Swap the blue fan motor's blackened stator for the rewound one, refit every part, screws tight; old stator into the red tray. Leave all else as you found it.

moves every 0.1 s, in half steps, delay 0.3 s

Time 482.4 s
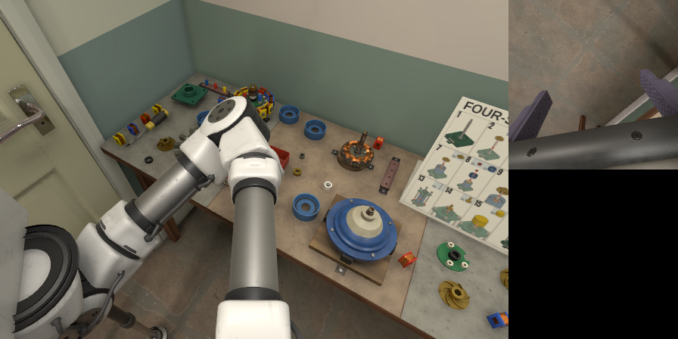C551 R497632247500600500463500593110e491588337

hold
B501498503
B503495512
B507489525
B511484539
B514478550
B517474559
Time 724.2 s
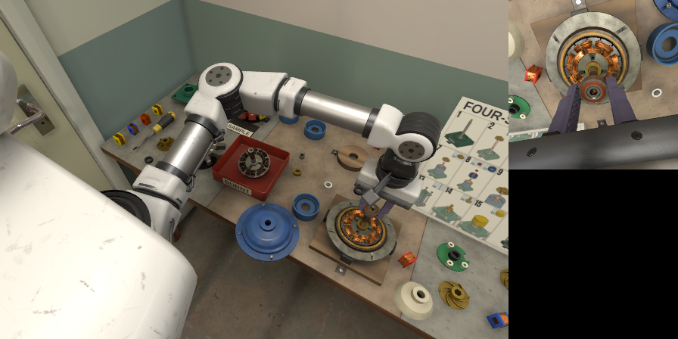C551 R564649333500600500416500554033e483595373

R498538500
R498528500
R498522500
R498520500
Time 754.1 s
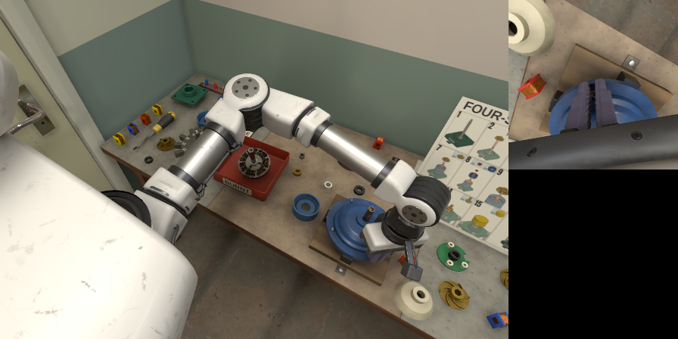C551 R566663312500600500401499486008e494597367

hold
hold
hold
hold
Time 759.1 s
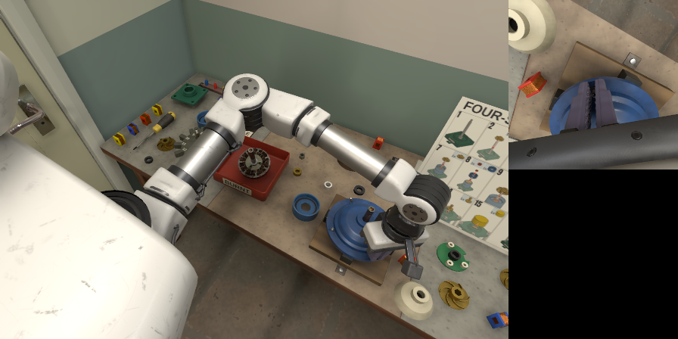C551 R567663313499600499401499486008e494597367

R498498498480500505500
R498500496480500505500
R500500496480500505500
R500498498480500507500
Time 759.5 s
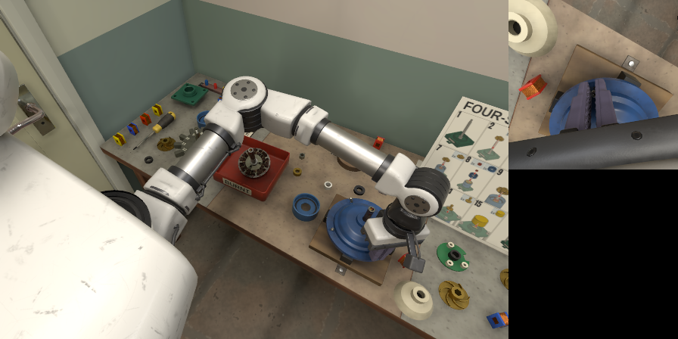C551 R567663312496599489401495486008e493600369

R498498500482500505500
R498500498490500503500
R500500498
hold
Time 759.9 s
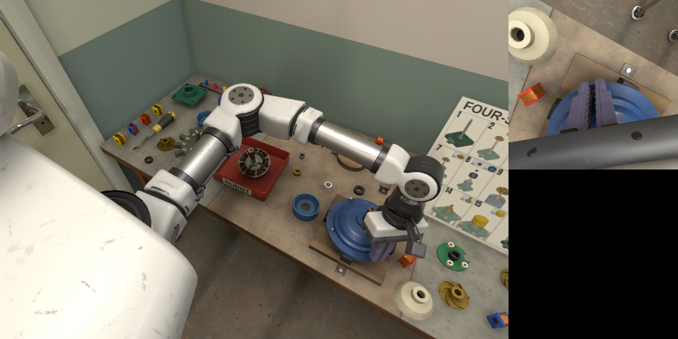C551 R566662312493596475401489488008e491606371

hold
hold
R500502502
hold
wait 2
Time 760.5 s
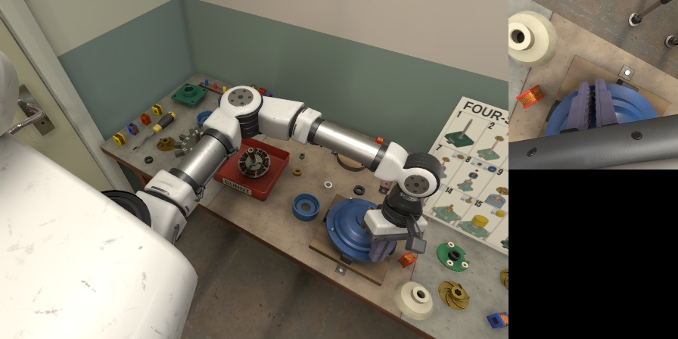C551 R567662312492596474401489488008e492606371

hold
R500502500
R500504500
hold
R500504500
hold
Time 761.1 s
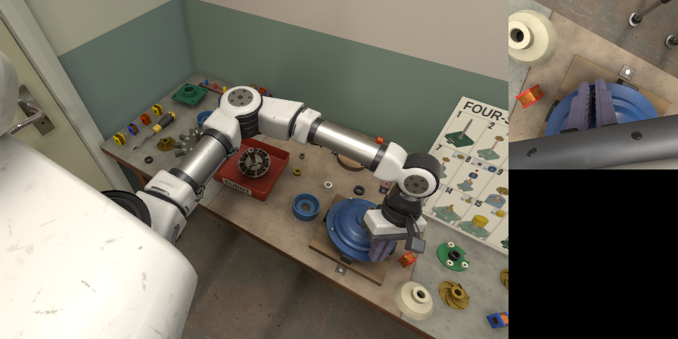C551 R567663312492596474401489488008e491607371

R500504500
hold
R500504500
R500504500
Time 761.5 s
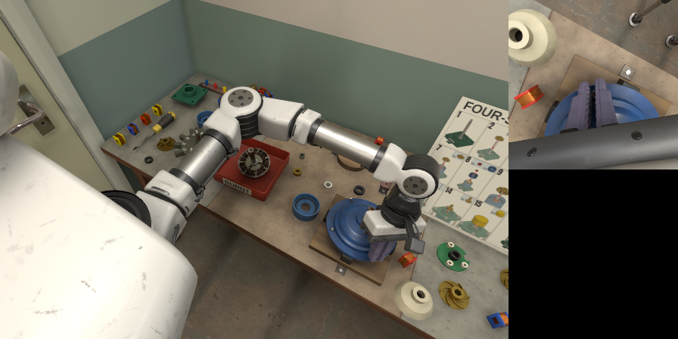C551 R567664312492596474401489488008e491607371

hold
hold
R500500500500500500500
R498500498
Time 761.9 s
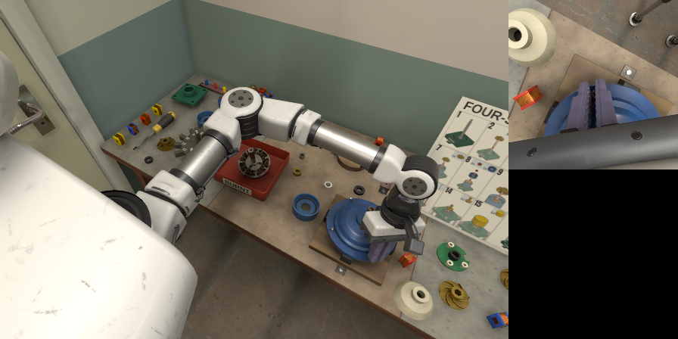C551 R567664313492596474401489487008e491607371

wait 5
R500500500500500502510
hold
hold
hold
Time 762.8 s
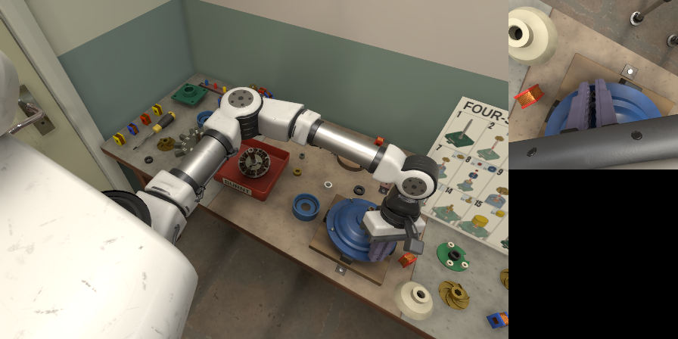C551 R567664313492596475401489487008e492607371

hold
hold
hold
hold
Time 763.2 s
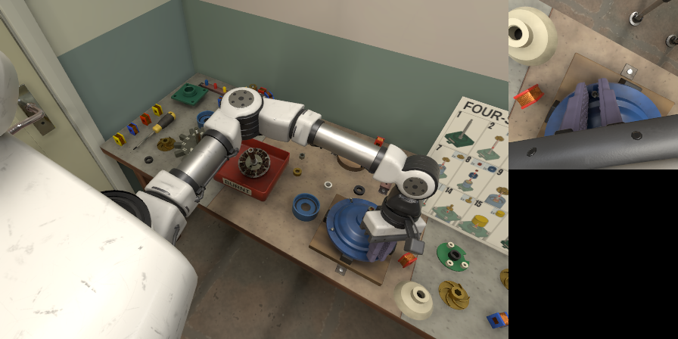C551 R567664313492596475401488487018e492607371

R500488500502500498500
R500474502506498498500
R502456504512486499500
R502442504518470499500
R504418506528452500500
R503406512532438498500e500416474
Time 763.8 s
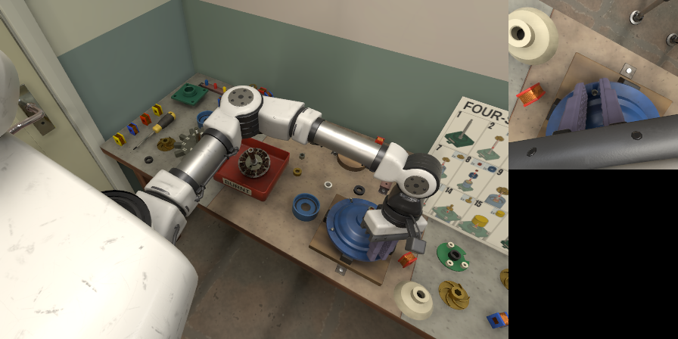C551 R567661313493597477402489486018e492603370

R498424524526424500500e493444484
R495456538516414499500e482470499
R495482548508408501500e479500513
R493496550502406500500e477504515
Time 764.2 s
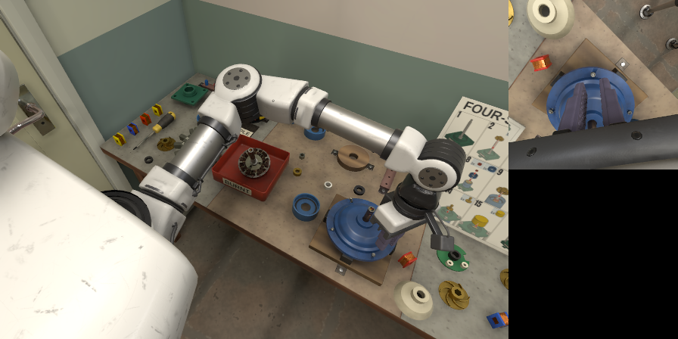C551 R567644314499600495414497450018e491588366

R491502551500406502500e471494512
R491500551502406502500e471488510
R493500550502406500500e475506514
R493502550500406500500e475510514
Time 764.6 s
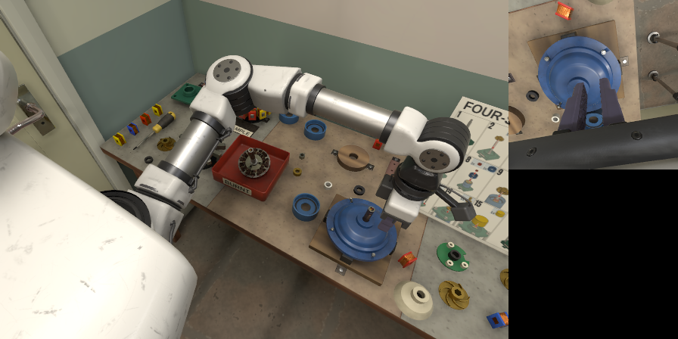C551 R566641324500600499463499407018e486587369

R492502554500406500500
R491500551502406500500e474488506
R491500549502406500500e479508513
R493502552500406500500e479510513
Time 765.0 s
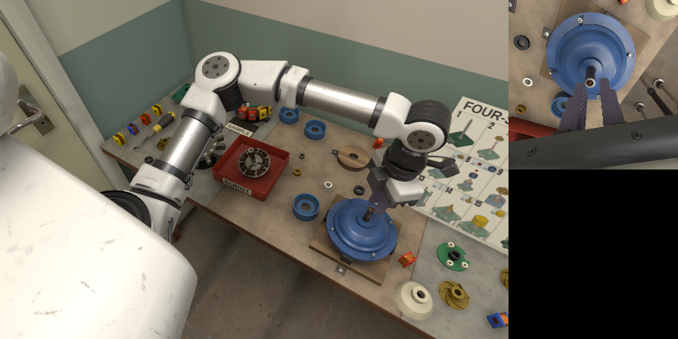C551 R565641335500600499529499404018e480587371

R493504552500406500500e480496507
R493508548500408502500
R494538534500418500500
R497572520500432500500
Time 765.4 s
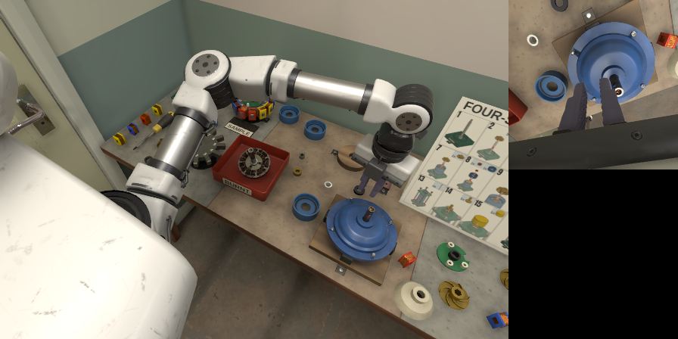C551 R563641347500600499587499451018e476587373

R498584506502450500500
R500572502502464500500
R500552498500482500500
R500536500500494500500
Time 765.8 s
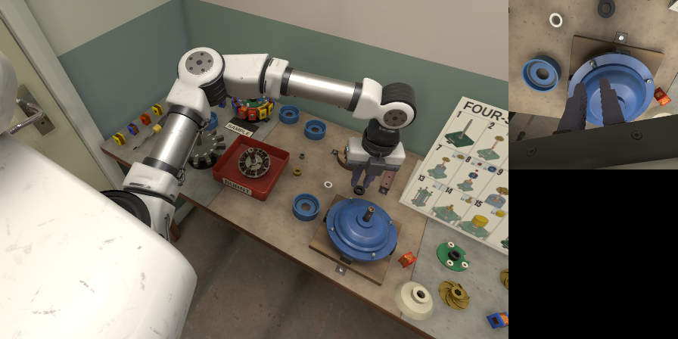C551 R562653352500600499600500499018e474589374

R500518498
hold
R500500500
hold
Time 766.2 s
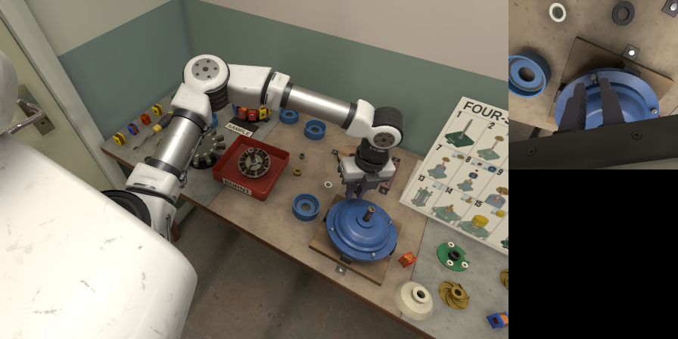C551 R562661352500600500600500508018e475592375

hold
hold
R500494500500510500500
R500490500500524500500
R500488500496544498500
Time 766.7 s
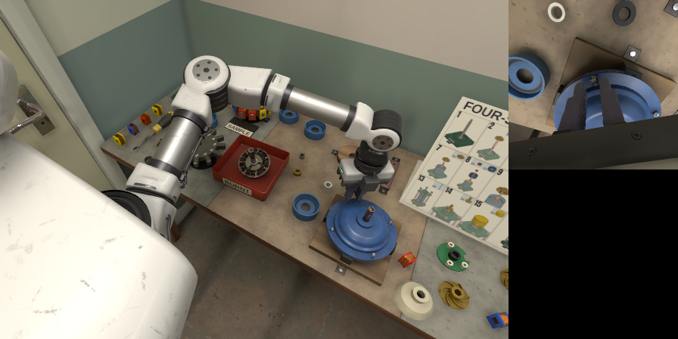C551 R562661352500600500600500507018e475592375

R500488500492562497500
R500490500486574493500
R500494500483578491500
R502496500481580487500
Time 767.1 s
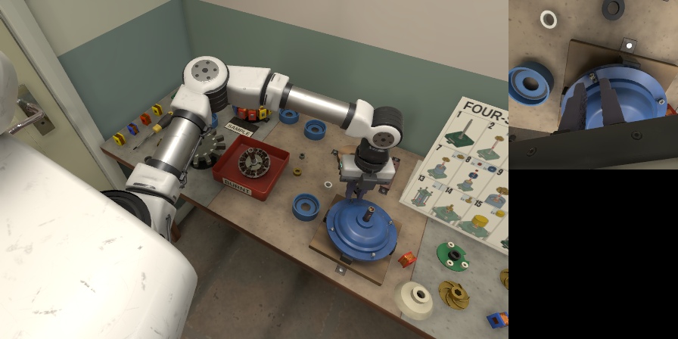C551 R562659352501600496596498472018e474593376

R502498498481580483500
R500498498479580479500
R500498498480578477500
R500500500480578473500e487562509
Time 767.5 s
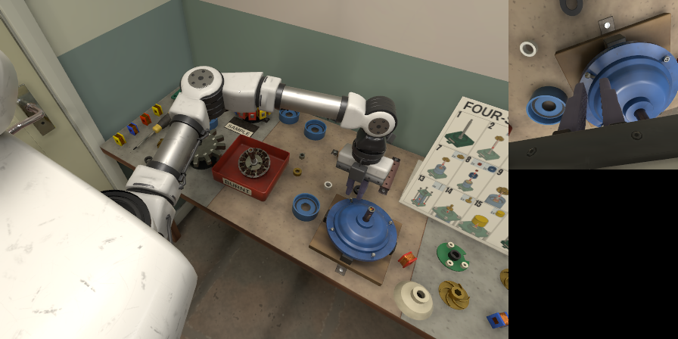C551 R562658352505598481565482426018e470602379

R500500500480576469500
R500500500482574465500
R502496500483572461500
R502498498483572459500
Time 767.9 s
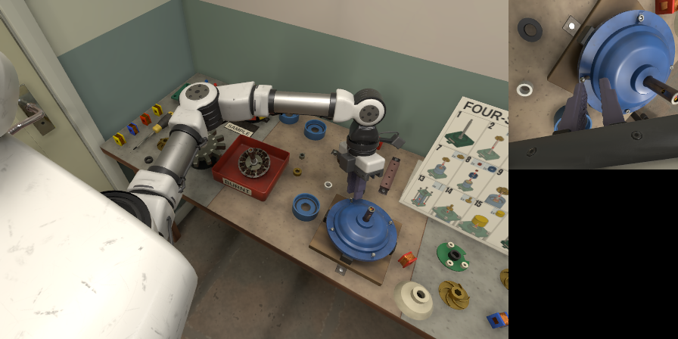C551 R562657352509593463511462408018e467614381

R500500498485570455500
R500500500487568451500
R500496500487566449500
R502496500487564447500
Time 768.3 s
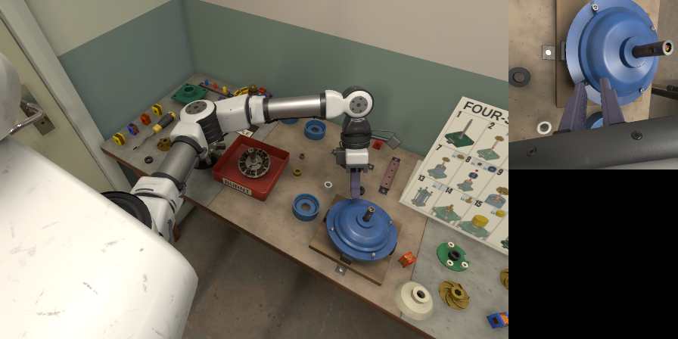C551 R562657351513585449461457418018e466625381

R500500498488562445500
R500502500488556445500
R500504500489548449500
R500508500495534462500
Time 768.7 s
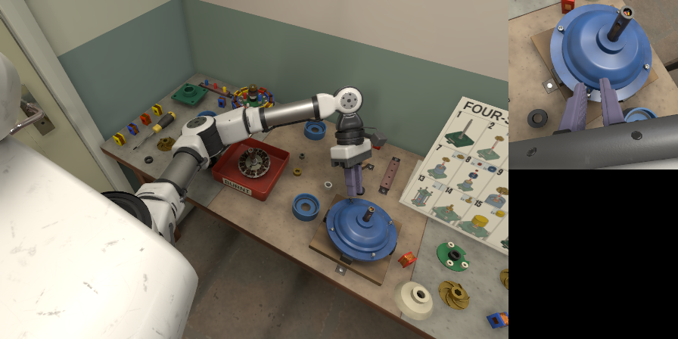C551 R562656352517573433413479455018e465636380

R500516500497518478500
R500512500499508490500
hold
hold
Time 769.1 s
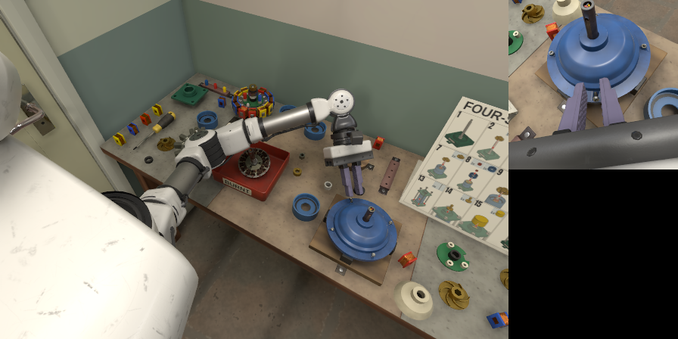C551 R563659352519565427403500475018e466644377

hold
Re493476508
Re487450515
R500498502e483434519
Re487432517
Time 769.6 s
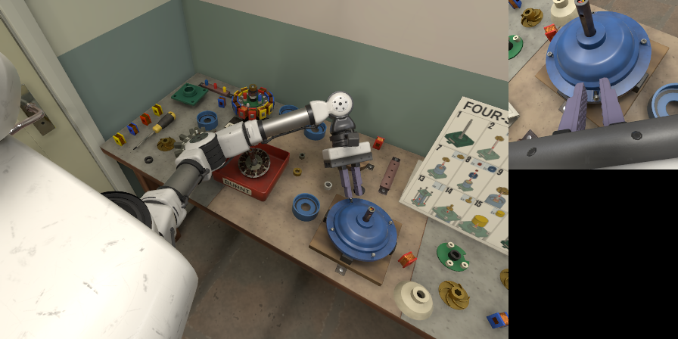C551 R563659352519565426403500476018e465643378

Re489434513
Re491434509
Re494448506
hold
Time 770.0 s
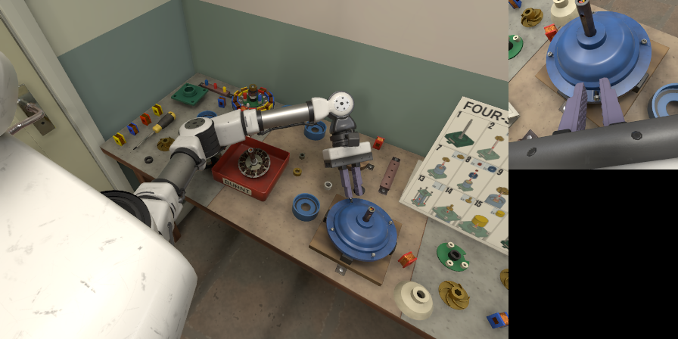C551 R563659352518565427403500476018e463630381

R500500500
hold
hold
R500508500
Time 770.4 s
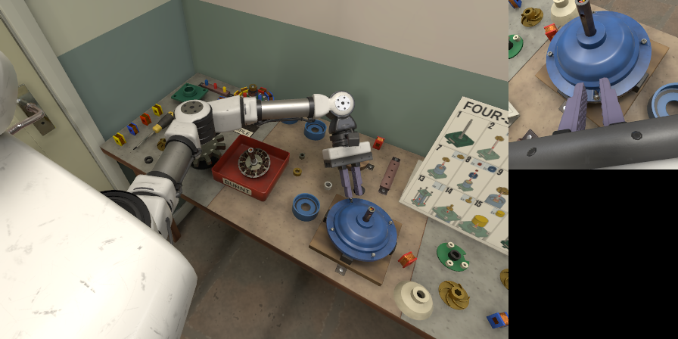C551 R563659352518565427403500476018e462623382

R500518500
R500522500
R500518500
R500510500
hold
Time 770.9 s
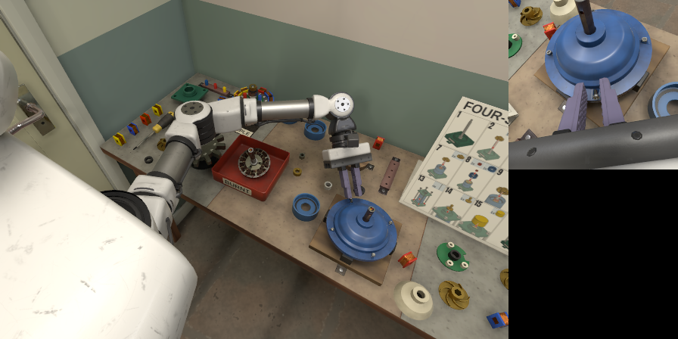C551 R563661352518565427403500476018e462625382

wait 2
R500502500
hold
R500504500
hold
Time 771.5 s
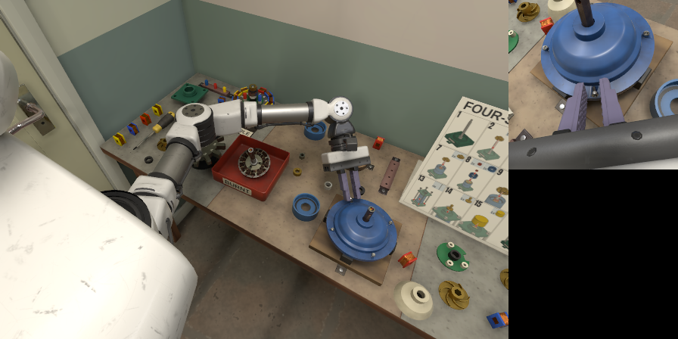C551 R563663352518565427403500476018e462625382

R500504500
hold
R500504500
R500500500
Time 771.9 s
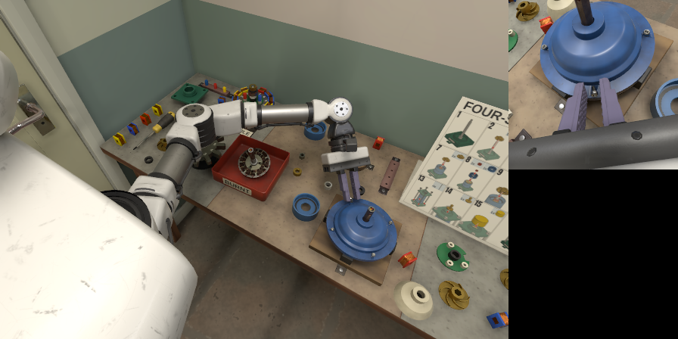C551 R563663352518565426403500476018e462626382

hold
hold
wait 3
R500500500500498500497
hold
